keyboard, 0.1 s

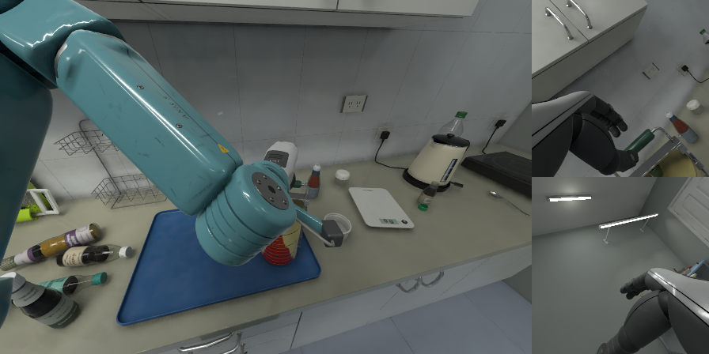R 489 322 3, 80 -6 59, 53 -39 -75, 96, tips 15 -12 123, 21 106 124, 4 106 125. L 41 216 302, 13 81 57, -18 58 -79, 32, tips 15 -24 124, 21 -70 125, 4 -71 125. Base. Head 18 35. Camera 1370, 0 58 82, 100 0 0

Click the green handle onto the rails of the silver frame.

L> f4 w4 z3
